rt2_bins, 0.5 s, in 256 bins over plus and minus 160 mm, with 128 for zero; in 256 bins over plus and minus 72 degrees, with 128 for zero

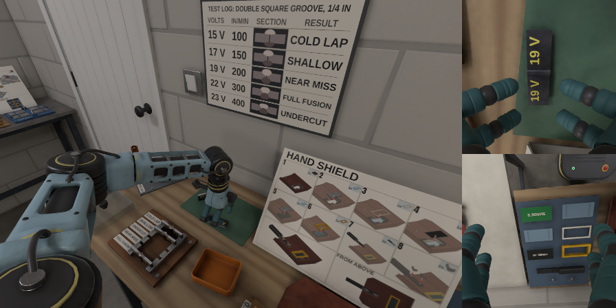R 275 -386 1116, 0 0 -100, 0 100 0, 112, tips 19 -66 131, 19 66 131, -19 66 131, -19 -66 131. L 467 395 850, 1 0 -100, 98 22 1, 36, tips 19 26 110, 19 -26 110, -19 -26 110, -19 26 110. Base. Head 40 33. Camera 120 57 1409, 64 54 -55, 64 -77 0

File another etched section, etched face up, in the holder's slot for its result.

0 128 128 128 128 128 128 0 128 128 128 128 128 128 128 128 128 128 128 128 127 128 106 129 129 128 175 128 128 128 128 128 128 128 128 128 128 128 128 128 128 128 128 128
